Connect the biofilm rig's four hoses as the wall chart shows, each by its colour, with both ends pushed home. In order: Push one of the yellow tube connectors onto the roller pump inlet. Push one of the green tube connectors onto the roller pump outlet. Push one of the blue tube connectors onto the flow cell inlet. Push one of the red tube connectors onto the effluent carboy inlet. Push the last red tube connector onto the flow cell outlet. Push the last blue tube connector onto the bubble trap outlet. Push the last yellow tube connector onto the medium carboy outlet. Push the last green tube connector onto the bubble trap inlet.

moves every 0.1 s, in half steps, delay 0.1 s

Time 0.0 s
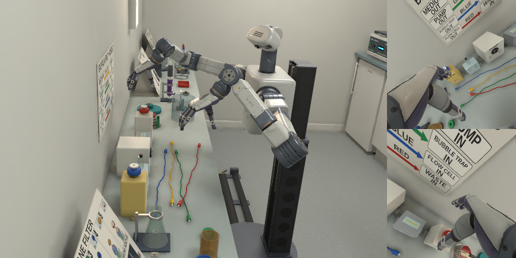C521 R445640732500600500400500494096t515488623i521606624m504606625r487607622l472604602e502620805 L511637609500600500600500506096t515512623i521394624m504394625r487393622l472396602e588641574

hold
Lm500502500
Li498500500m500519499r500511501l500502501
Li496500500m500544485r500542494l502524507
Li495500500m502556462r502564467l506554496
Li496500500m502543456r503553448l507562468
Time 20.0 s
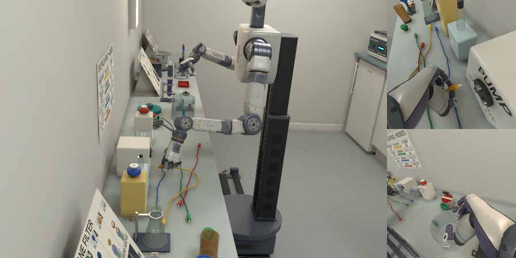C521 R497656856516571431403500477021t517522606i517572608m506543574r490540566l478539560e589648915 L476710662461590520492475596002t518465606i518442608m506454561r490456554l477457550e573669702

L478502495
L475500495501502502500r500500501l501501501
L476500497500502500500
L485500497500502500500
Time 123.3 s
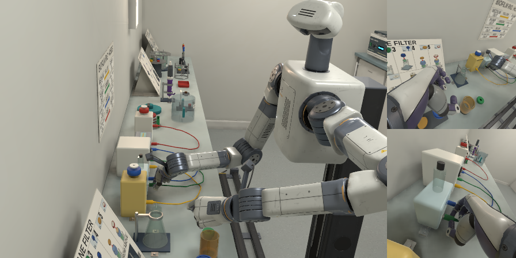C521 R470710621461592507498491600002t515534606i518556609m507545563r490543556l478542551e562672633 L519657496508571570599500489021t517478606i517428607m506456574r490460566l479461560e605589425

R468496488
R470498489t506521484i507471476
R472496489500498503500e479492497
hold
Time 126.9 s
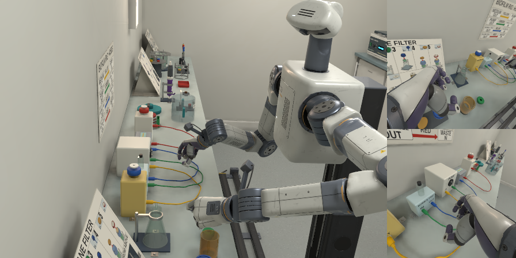C521 R497683622462591486465500594021t517522606i517572608m507544574r490540566l479539559e582670656 L518657496508571570599500489021t517478606i517428607m506456574r490460566l479461560e605589425

hold
hold
hold
hold
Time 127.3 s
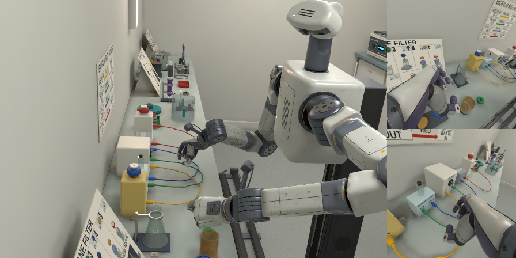C521 R497683622462591486465500594021t517522606i517572608m507544574r490540566l479539559e582670656 L518657496508571570599500489021t517478606i517428607m506456574r490460566l479461560e605589425

done
